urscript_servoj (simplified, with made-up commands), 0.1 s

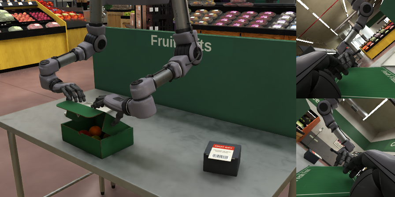R joints -12 12 91 92 -85 -103, 286 -102 961, 7 67 -74, -1 75 67, 77, tips 16 0 125, 25 92 125, 5 92 125, -15 92 122, -38 92 108. L joints -11 10 91 89 -86 -103, 289 92 961, 6 -66 -74, 3 75 -66, 79, tips 16 2 124, 25 -92 126, 5 -92 125, -15 -92 122, -37 -92 108. Torso joints 697. Base. Camera 1109 1032 1423, -72 -63 -31, -66 76 -2
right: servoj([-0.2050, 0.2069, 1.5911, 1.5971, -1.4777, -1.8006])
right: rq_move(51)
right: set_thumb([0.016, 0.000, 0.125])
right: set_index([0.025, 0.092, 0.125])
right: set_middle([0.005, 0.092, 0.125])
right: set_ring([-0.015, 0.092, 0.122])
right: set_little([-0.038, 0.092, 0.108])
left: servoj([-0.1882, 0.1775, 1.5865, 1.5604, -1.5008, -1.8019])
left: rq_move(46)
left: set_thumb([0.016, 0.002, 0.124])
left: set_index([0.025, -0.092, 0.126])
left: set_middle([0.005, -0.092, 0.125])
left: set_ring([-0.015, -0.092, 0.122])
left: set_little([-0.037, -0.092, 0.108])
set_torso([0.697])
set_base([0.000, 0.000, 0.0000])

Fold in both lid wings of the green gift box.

right: servoj([-0.1187, 0.1615, 1.4907, 1.4811, -1.5060, -1.6895])
right: rq_move(91)
right: set_thumb([0.015, 0.005, 0.125])
right: set_middle([0.005, 0.093, 0.125])
right: set_ring([-0.015, 0.093, 0.122])
right: set_little([-0.037, 0.093, 0.108])
left: servoj([-0.0973, 0.1329, 1.4748, 1.4493, -1.5304, -1.6934])
left: rq_move(87)
left: set_thumb([0.015, -0.003, 0.124])
left: set_index([0.024, -0.092, 0.125])
set_base([0.000, 0.000, -0.0002])
